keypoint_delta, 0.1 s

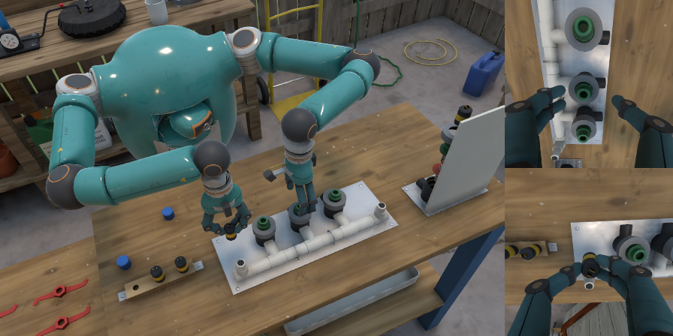R -122 757 512, 0 100 0, 92 0 39, 16, tips 0 -16 145, 12 17 146, -12 17 145. L 45 761 595, -2 100 0, -35 0 94, 67, tips 0 42 145, 12 -42 147, -12 -42 147. Base. Camera 1725, -6 73 68, 100 9 0

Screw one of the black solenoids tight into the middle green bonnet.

R501491501513500505486500494t500529485i500473486m500476489 L472486528499500505502500497t500500500i500500500m500500500 B500500500
